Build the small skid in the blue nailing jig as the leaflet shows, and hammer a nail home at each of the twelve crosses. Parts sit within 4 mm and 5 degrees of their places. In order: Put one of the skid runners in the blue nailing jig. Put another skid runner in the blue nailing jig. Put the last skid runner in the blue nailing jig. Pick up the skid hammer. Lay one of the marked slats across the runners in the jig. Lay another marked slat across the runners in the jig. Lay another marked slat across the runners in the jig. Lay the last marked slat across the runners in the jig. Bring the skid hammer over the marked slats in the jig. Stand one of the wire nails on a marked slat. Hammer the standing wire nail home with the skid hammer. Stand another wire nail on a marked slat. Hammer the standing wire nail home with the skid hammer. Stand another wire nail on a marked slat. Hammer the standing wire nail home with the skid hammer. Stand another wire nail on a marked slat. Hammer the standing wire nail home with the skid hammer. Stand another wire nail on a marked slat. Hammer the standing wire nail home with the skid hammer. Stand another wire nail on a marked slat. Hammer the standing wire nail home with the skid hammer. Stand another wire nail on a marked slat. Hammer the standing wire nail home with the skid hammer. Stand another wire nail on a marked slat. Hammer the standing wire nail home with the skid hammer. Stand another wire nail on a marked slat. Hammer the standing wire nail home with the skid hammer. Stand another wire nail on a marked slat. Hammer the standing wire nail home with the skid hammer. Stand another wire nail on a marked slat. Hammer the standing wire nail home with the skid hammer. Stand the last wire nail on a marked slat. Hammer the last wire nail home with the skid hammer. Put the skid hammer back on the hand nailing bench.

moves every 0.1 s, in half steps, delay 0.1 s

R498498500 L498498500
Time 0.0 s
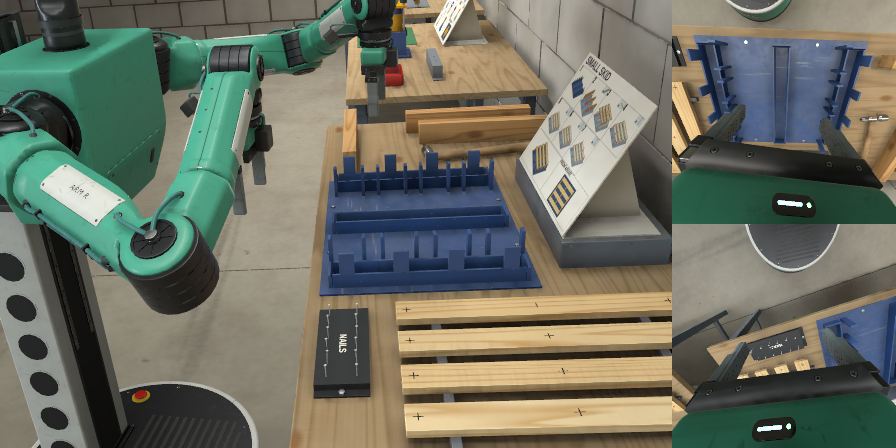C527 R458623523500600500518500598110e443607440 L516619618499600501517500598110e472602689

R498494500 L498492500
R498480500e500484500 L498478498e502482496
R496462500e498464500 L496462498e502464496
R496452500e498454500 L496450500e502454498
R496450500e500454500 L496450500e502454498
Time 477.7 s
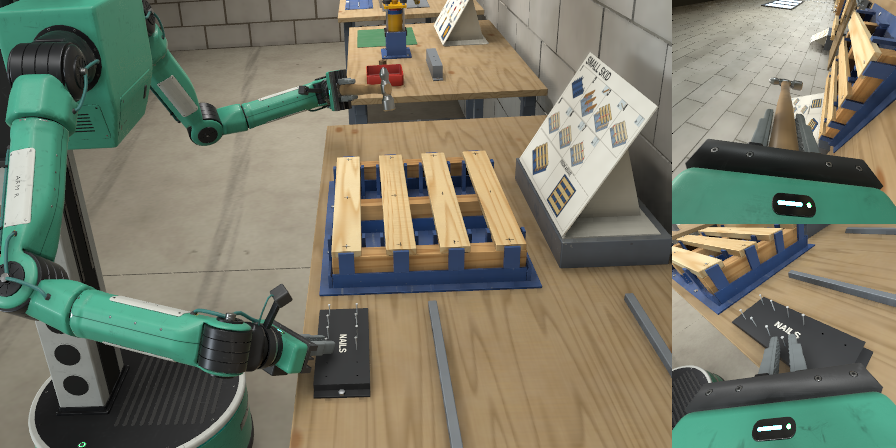C527 R487681496565545561568500427014e366648500 L505638721538475411510597477032e396662743

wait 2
R498498502
hold
R498498500498498500497
R498498500498498500496
R498498500500500500500
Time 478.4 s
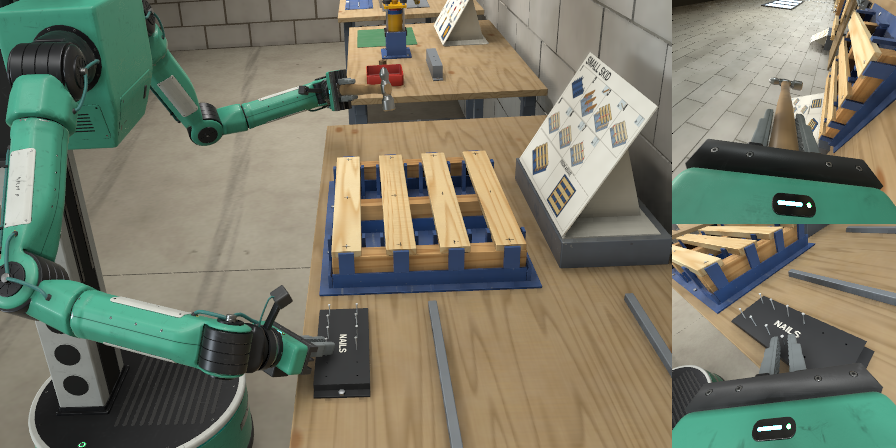C527 R487682496565545561569500427011e366648500 L505638721538475411510597477032e396662743

R498498502500500500497
R498498502500500500500
R498498500500500500497
hold
hold
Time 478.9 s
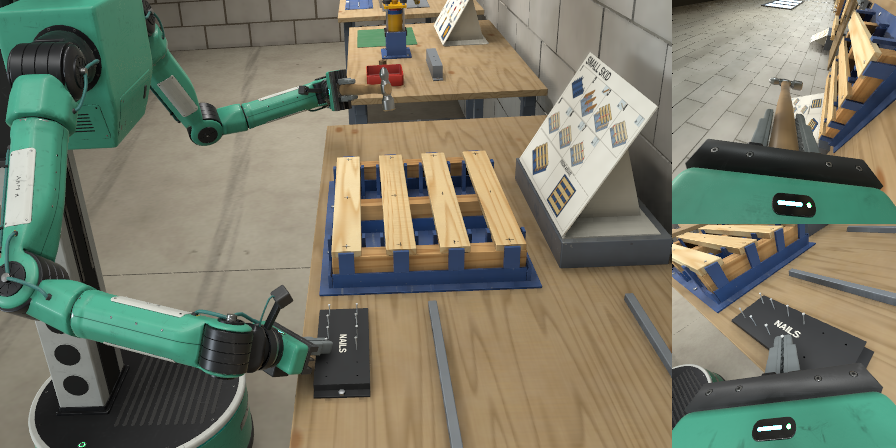C527 R487682496565546561569500428002e366648500 L505638721538475411510597477032e396662743

hold
hold
R498498502500500500508
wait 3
R498498500500500500508
hold
hold
R498492500
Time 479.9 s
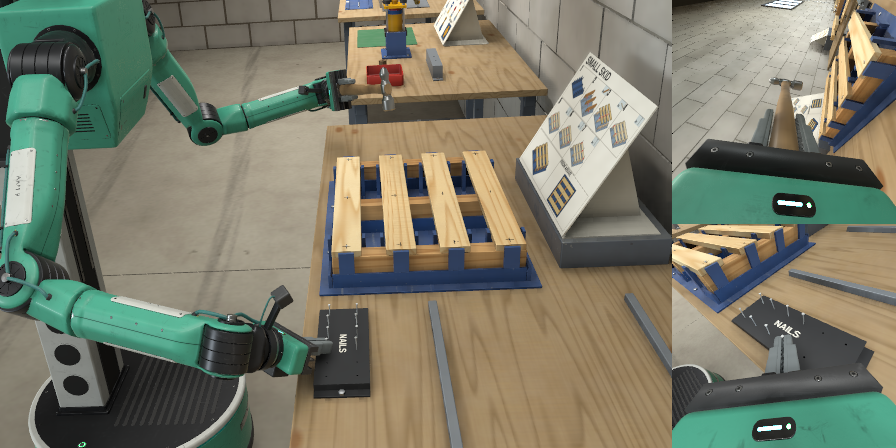C527 R487682496565545561569500428002e366648500 L505638721538475411510597477032e396662743

R498486500
R498478500
R498470502
R498456502
R498440504e496486488 L498496496
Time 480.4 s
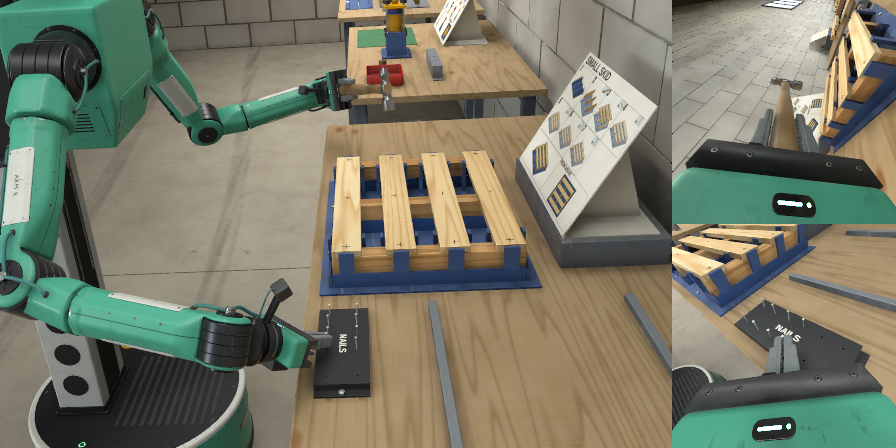C527 R487678496565546561569500427002e365646499 L505638721538475411510597477032e396662743

R504420516 L505494476494504496500
R511410532 L513492452496510498500
R518422556500496500500 L522490427498514498500
R522442577502492498500 L526488413500516498500
R529468595502488498500 L527486405500518498500
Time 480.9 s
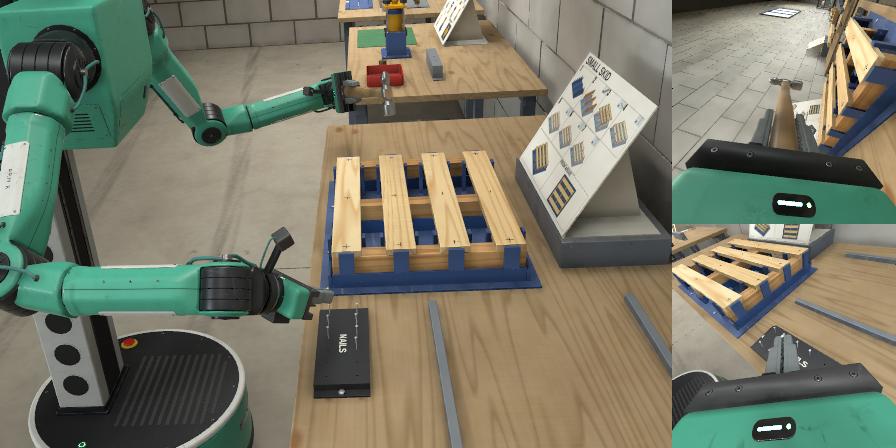C527 R490658503564546562570500428002e364641494 L508638711532476408508597478032e400662740

R529488601500486500500 L527488403500518498500e555486476
R529496603500486500500 L529488405500518500500e557484472
R529498603500486498500 L527488407500516500500e561484460
R529500603500486498500 L527486405500516500500e563484452
R529500603500486500500 L526488409498516500500e561482450
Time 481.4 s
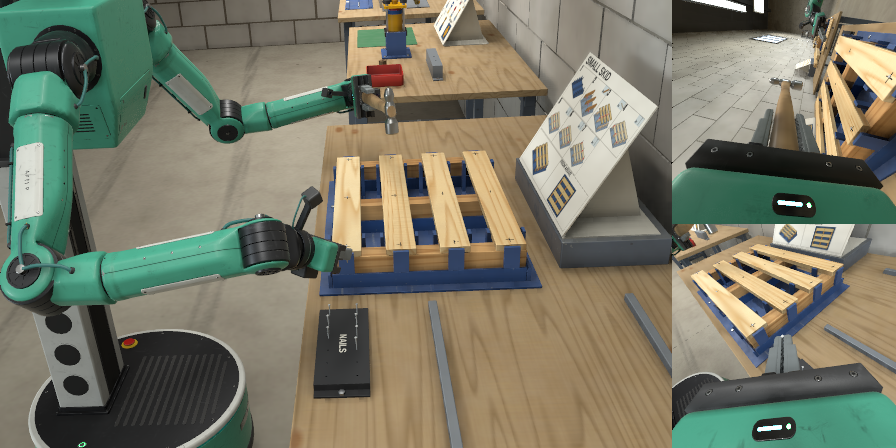C527 R498655530556546569578500437002e375643497 L516636685516482403504598483032e415658734

R529500603500486500500 L520490427498514500500e553482455
R529498603500486500500 L515490450496510498500e537486465
R529498605500486500500 L505492474e521494477
R529498603500486500500 L500492494494500500500e508500486
R529498603500486500500 Le504500492
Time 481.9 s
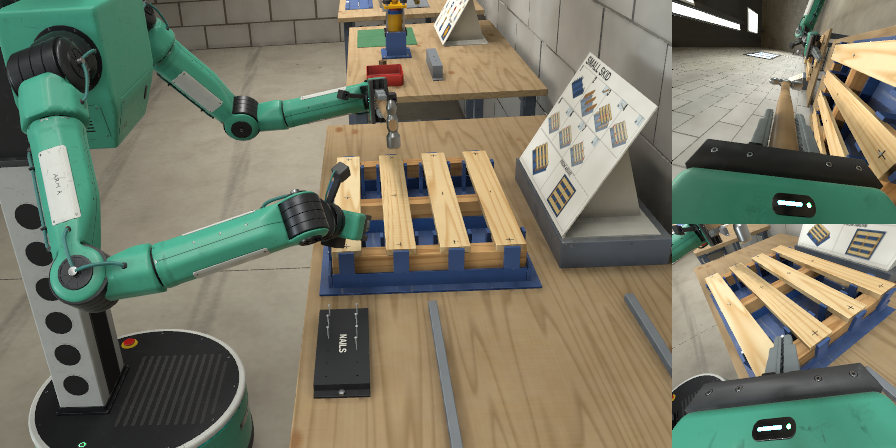C527 R507655558546546576586500448002e390649506 L522635667505486401502599486032e426654726

R529498603500486498500 L496494502e504500492
R531500603500486498500 Le504500490
R529500601500486500500
R529500601500486500500
R529500601500486500500e564504566 L496496500494500500500
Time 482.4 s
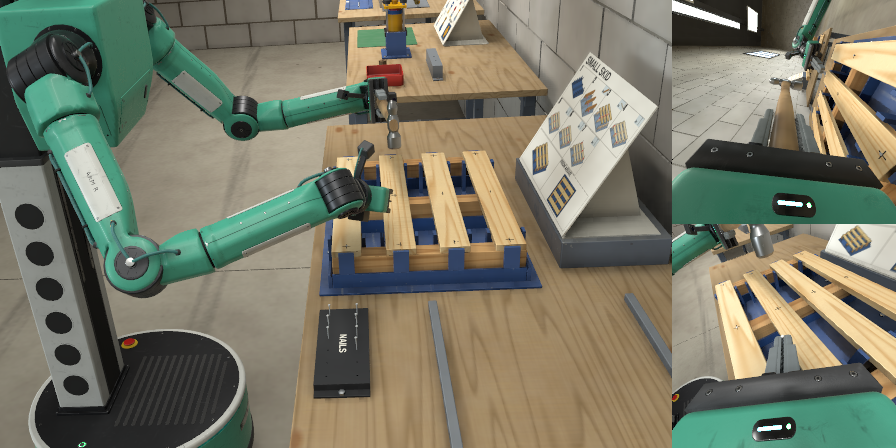C527 R516656586535546582592500461002e407651519 L522635668506486401502599486032e426654725

R529502597500488500500e560502570 L498508500498500502500
R526506591500490500500e554498565 L498520498504500502500
R520514571500492498500e539498553 L498524498506500500500
R513518552e525502541 L496520496504500500500
R507510526 L496508496
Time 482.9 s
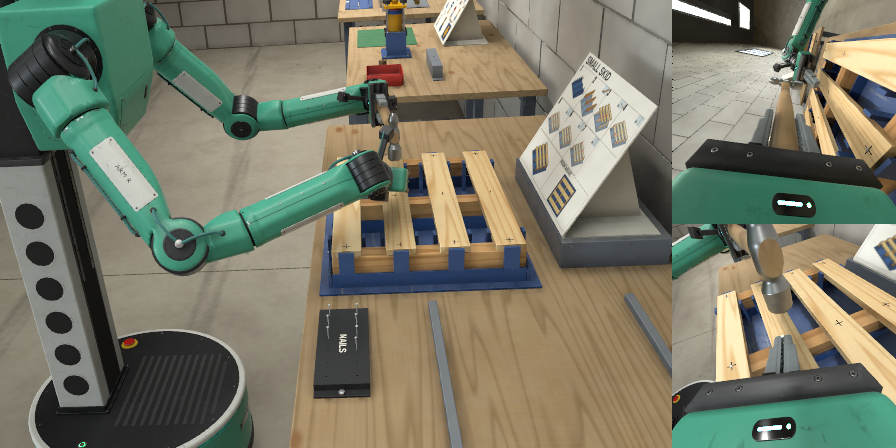C527 R524658611526546585596500471002e422652536 L522639667506492400501600492032e426654727

R500502508500500500500
L498494500494500498500
hold
hold
hold
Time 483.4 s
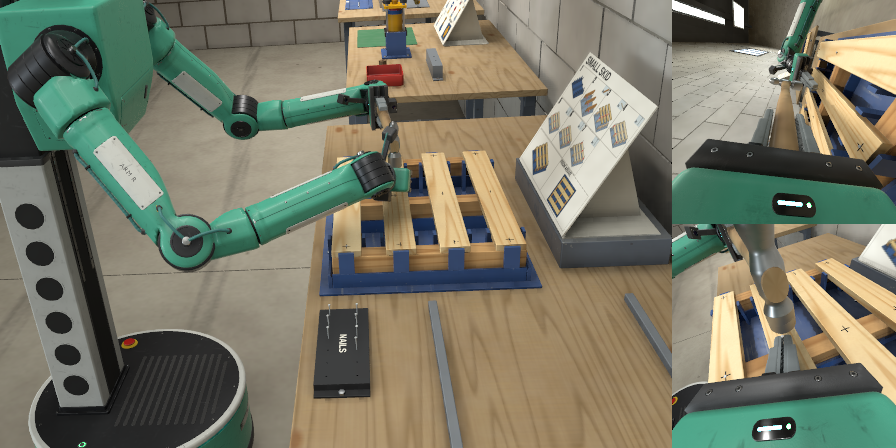C527 R525660615525545585596500472002e423652538 L522641667506495400501600495032e426653727

hold
R496498496
hold
hold
hold
R500498500496500500500 L496464504484500500500
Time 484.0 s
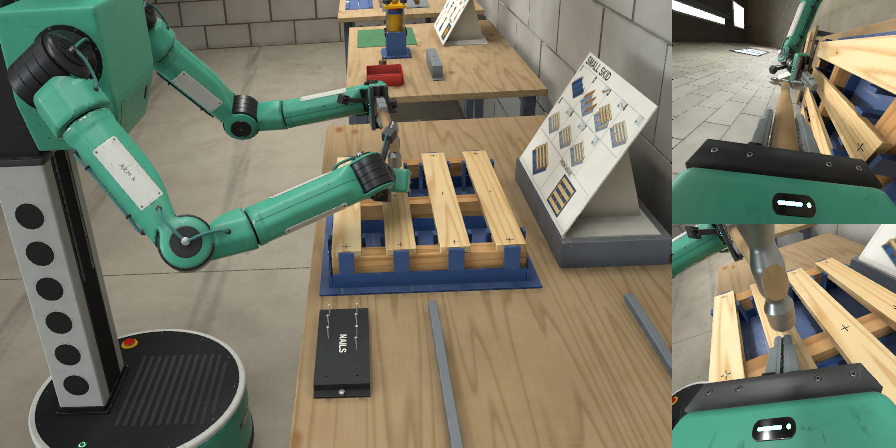C527 R524660615525545585596500472002e423652538 L522641667506495400501600495032e426653727

R502502498494500502500 L494434506474502501500
R502508498494500502500 L492412508468502499500
R500512500 L492406510466500499500
R498512500 L494412510470498499500
R496516500 L494430508476500499500
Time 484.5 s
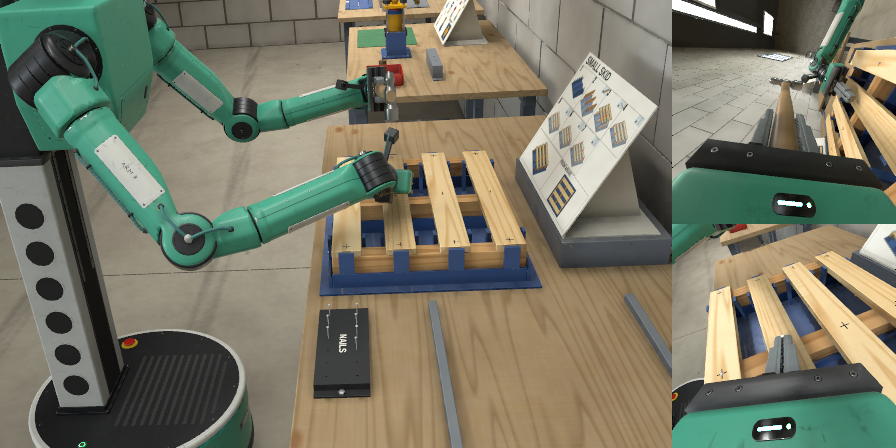C527 R525662614525549584596500472002e424651538 L521623669506474404500596474032e426654724

R498518500 L496458504484502498500
R498518500
hold
hold
R496502500
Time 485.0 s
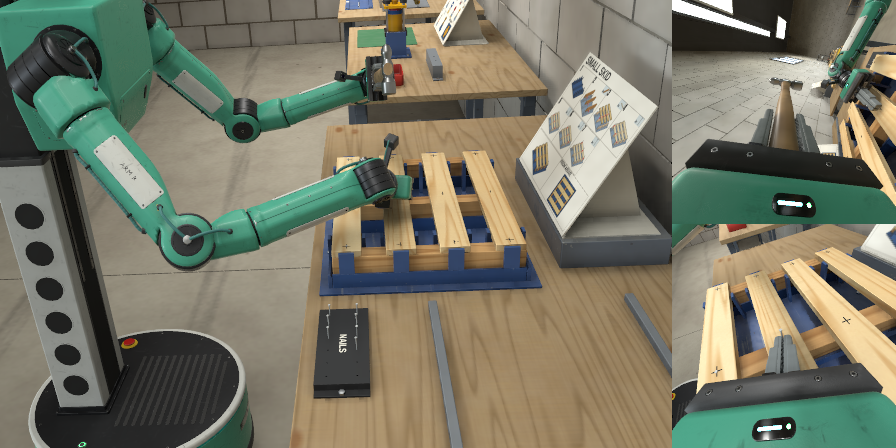C527 R525665614525548584596500472002e423652539 L521616670505467406501595467032e427654722

R496498500
hold
hold
hold
R498496500
L496494508
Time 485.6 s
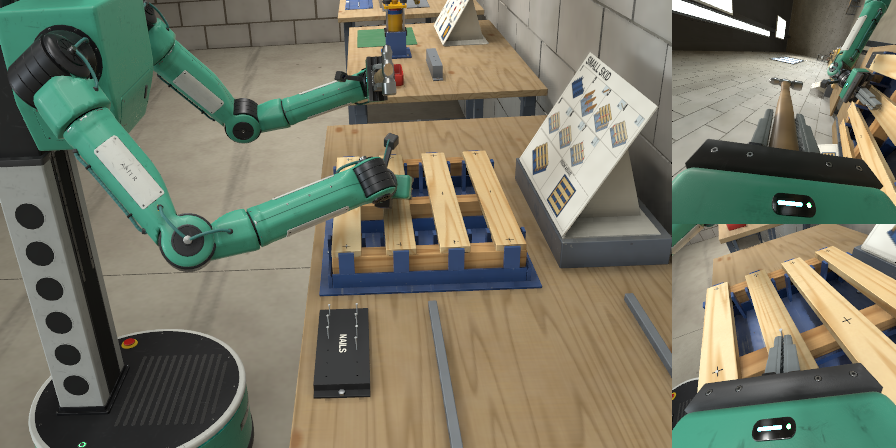C527 R525665614525549584596500472002e423652538 L521616670505468406501595468032e427654722

L497494522492500500500
L500576504518498502500
L503722458568498502500
L501666458550500503500
L496398504464500499500
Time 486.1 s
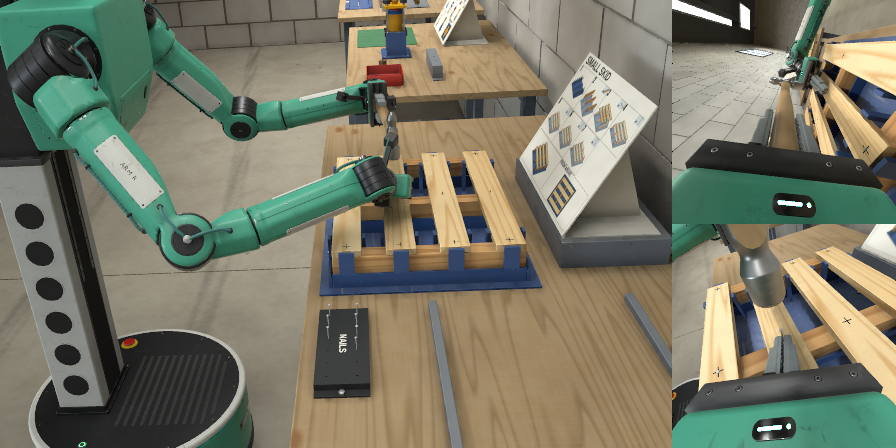C527 R525665614525549584596500472002e423652538 L521645667505498400499600498033e426654726

L493266530424500496500
L489352524448500495500e513498476
L494470506e506498496
L500498502494500500500e506498498
Le508498492
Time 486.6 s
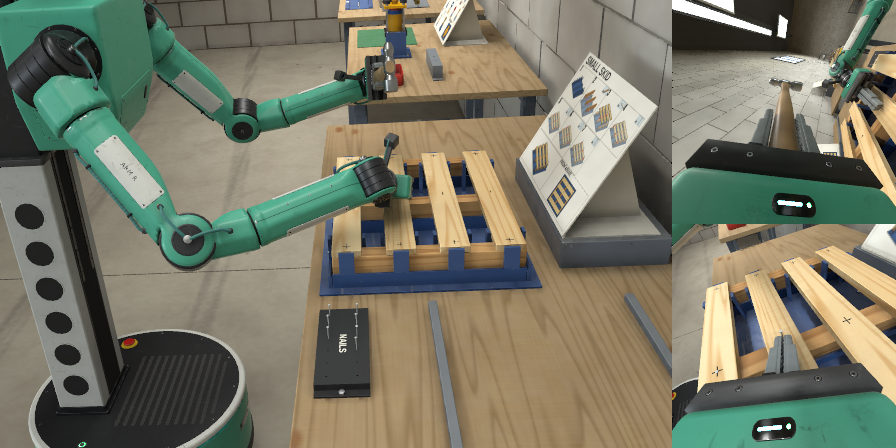C527 R525665614525549584596500472002e423651539 L521616671505467406501594467032e427654723

Le506500490
hold
hold
L492502512496500500500
L492534514506500500500
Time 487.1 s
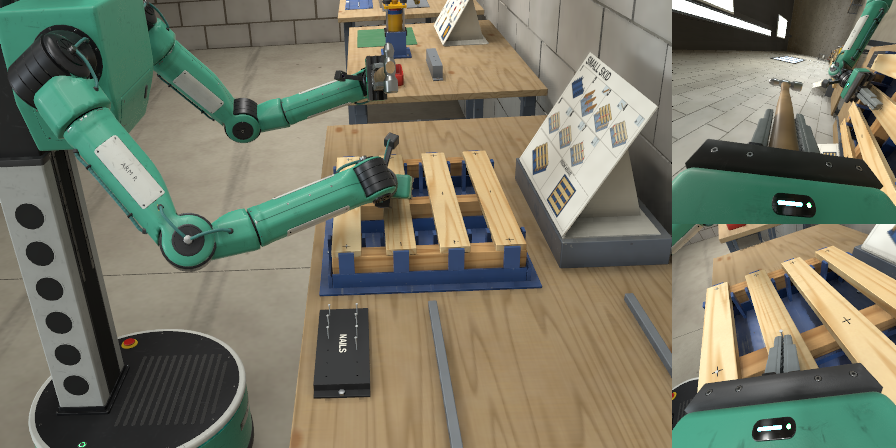C527 R525665614525549584596500472002e423652538 L521616671505467406501594467032e427654723

L499658480546500503500
R498498500 L505740448572500504500
L499552476514500502500
L493296522434500496500
L489292530432500494500
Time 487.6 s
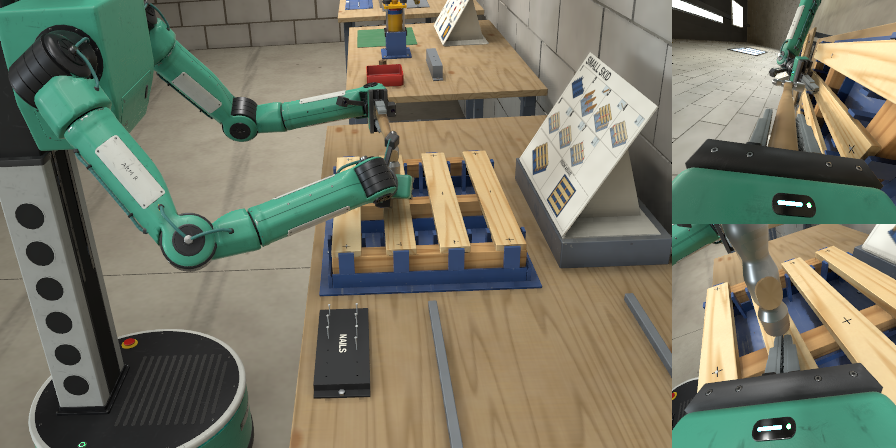C527 R525665615524549584596500472002e423652538 L521636668506490401499599490034e425655726

L490420514
L498492502488500500500
L500496500
hold
L496494498494500500500
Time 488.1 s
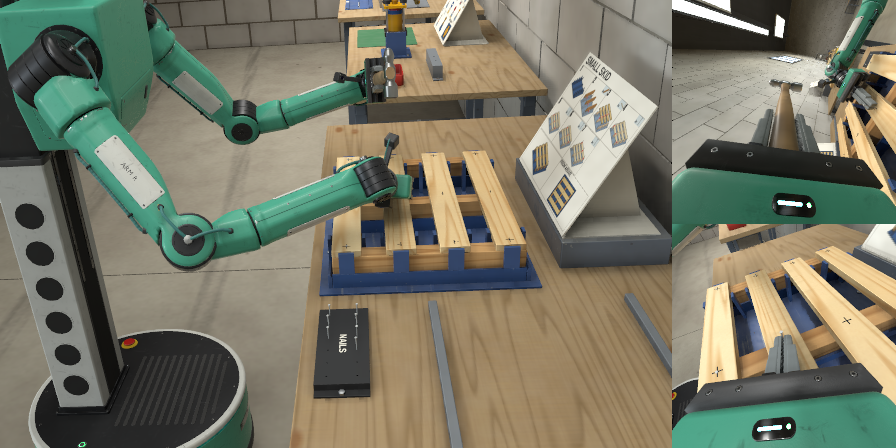C527 R525665615524549584596500472002e423652539 L520617671505469405500595469032e426655722

L494496498
L492496496
L496580486522500499500
L505728470568500502500e495488542
L504670484550500505500e497490534
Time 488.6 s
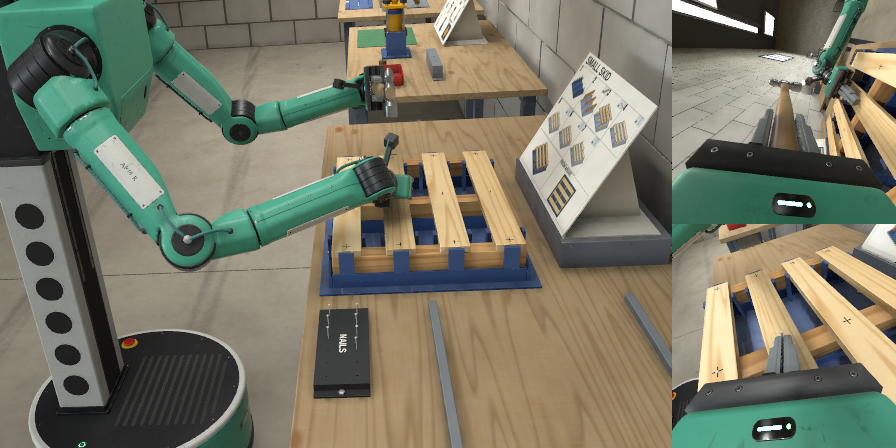C527 R525665614525549584596500472002e423652539 L520631668505483402500599483032e425656723

L494402514464500499500e506504484
L487274522430500494500e513506460
L487350518448500493500e511504462
L494468506e505504476
L500496502490500500500e506502486
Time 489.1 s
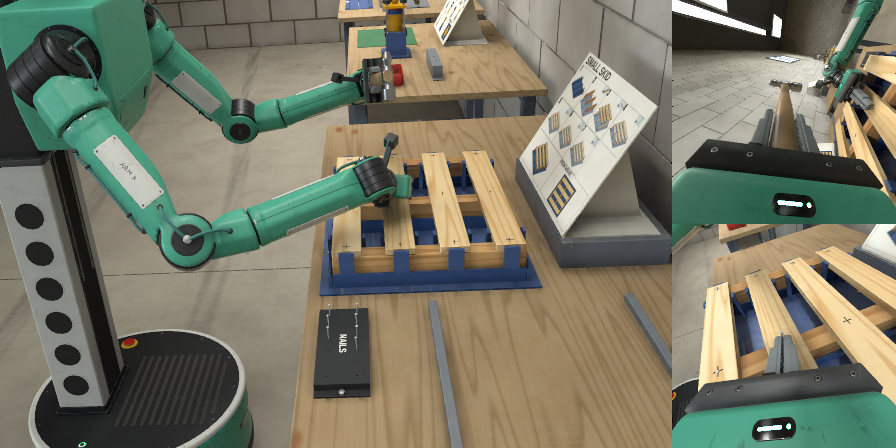C527 R525665614525549584596500472002e423652539 L519618670505469405501595469032e425655724

Le506500490
Le506500490
Le506500490
Le506500490
Le506500490
R498498500500500500514 Le506500492
R498498498500500500512 L498498500496500500500e506500494
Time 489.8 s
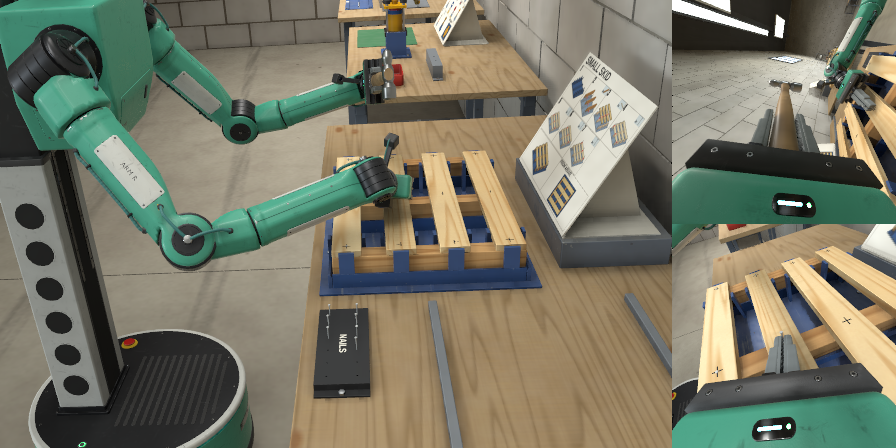C527 R525665614525549584596500472002e423651539 L519618670505469405501595469032e425655723

L498500500498500500500e506500494
L496502500498500500500e506500494
R496494496 L496502498498500500500e504498494
R489484476 L496502498e504500494
R483474450 L498502500498500498500e506498494
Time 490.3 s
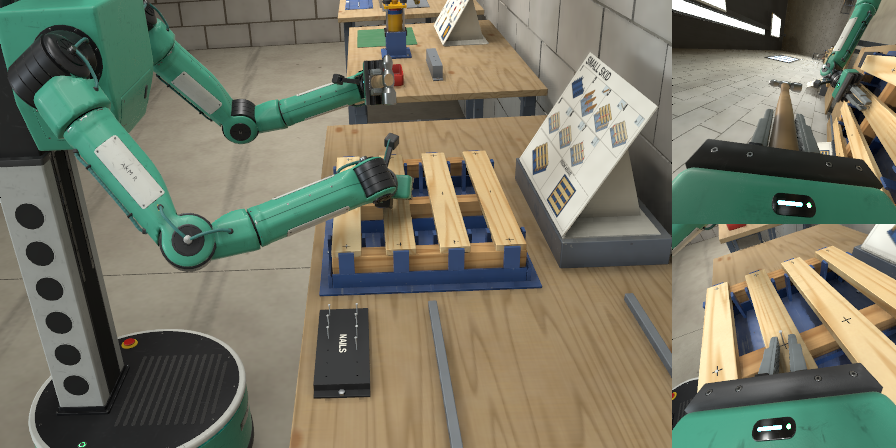C527 R525664614524549584596500472014e423651538 L519620670505472404500596471032e425655724

R476474423500504500500 L496502500498500498500e506498496
R473476407500508500500 L496502498498500500500e504498496
R471484397500510498500 L496502498498500500500e504500494
R471494393502512498500 L500526498506500500500e504500500
R473498393502514500500 L506654482546498503500e500494518
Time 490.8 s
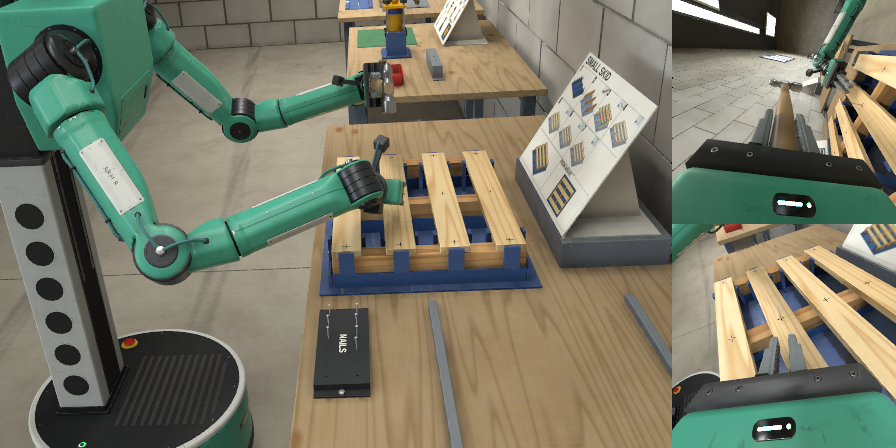C527 R519659593529549582594500467014e414650524 L519622670505475403500597475032e425655725

R473498395502514500500 L509744476572498504500e499492522
R473498395500514500500 L500556496512500502500e502498500
R471498395500514500500 L490340518448500497500e507506476
R471498391502514500500 L496460504498500500500e506494504
R471496393502514498500 L502662486554500503500e506488516
